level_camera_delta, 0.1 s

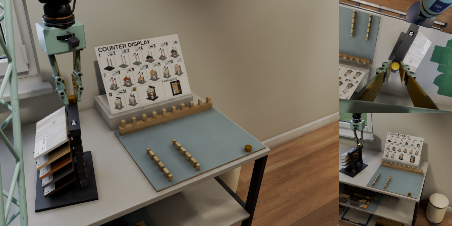R -317 504 917, 0 100 0, -81 0 -59, 28. Base. Camera 809, 1 53 85, 100 -2 0

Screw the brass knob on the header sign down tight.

R500500500500530500488 B500500500
